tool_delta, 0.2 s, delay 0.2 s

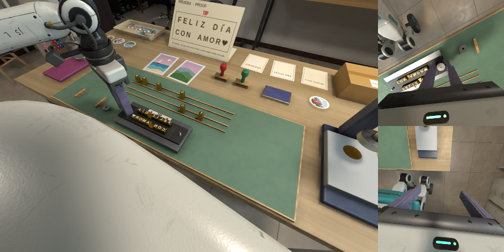R 390 136 -104, 0 100 0, 82 0 -57, 128. L -208 364 350, 0 100 0, -68 1 73, 34. Base. Head 35 53. Camera 1176, 0 80 60, 100 0 0

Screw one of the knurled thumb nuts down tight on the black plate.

R500500500 L500500499499499397500 B500500500
